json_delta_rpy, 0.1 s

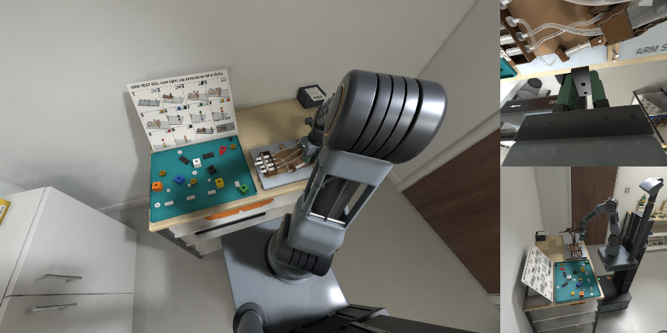R 343 -199 129, 1 1 -100, 0 -100 -1, 23. Base. Camera 8 145 682, 54 -17 -82, -30 -95 0

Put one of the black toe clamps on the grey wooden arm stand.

{"arm": {"position": {"x": -0.6, "y": -17.9, "z": -7.4}, "grip": 0.00}}
